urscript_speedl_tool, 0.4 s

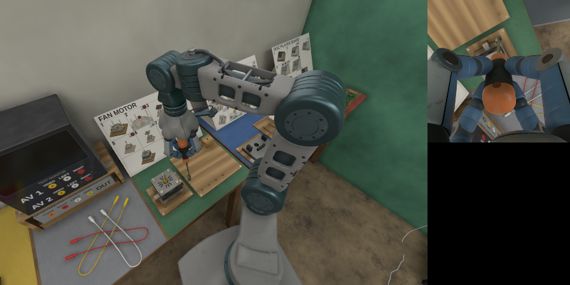R -96 464 384, 0 100 0, -56 1 -83, 27, tips 0 -23 157, 24 0 157, 0 23 157, -22 0 157. Base. Camera 1561, 0 75 66, 100 0 0

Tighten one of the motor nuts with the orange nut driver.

speedl(in_tool([-0.077, 0.070, -0.008, 0.00, -0.01, 0.34]), a=5)
rq_move(236)
set_thumb([0.000, 0.000, 0.000])
set_index([0.000, 0.000, 0.000])
set_middle([0.000, 0.000, 0.000])
set_ring([0.000, 0.000, 0.000])
set_base([0.000, 0.000, 0.000])
